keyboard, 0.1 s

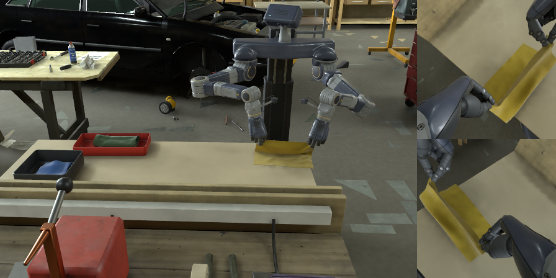R 240 831 1738, 9 88 46, 20 44 -87, 0, tips 13 41 125, 23 48 125, 4 51 126, -10 43 56, -22 42 51. L 470 828 1700, 3 88 47, 41 -44 80, 0, tips 14 -45 124, 27 -48 125, 6 -51 126, -10 -42 56, -22 -42 51. Base. Camera 1744, 0 43 90, 100 1 0

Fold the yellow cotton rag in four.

R> a1 f7 s6 i1 l1 L> a1 f6 s6 i1
